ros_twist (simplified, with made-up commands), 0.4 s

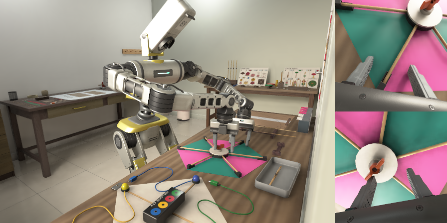R 404 77 46, 0 -1 -100, 91 40 0, 60. L 379 241 16, 18 -57 -80, -95 -30 0, 69. Base. Camera 877 -643 419, -74 63 -24, 66 75 -3

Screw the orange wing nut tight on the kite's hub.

right_twist: {linear: {x: -0.056, y: 0.005, z: -0.002}, angular: {x: 0.00, y: 0.00, z: 0.13}}
right_gripper: {position: 0.060}
left_twist: {linear: {x: 0.000, y: 0.000, z: 0.000}, angular: {x: 0.00, y: 0.00, z: 0.00}}
left_gripper: {position: 0.068}
cmd_vel: {linear: {x: 0.000, y: 0.000}, angular: {z: 0.000}}
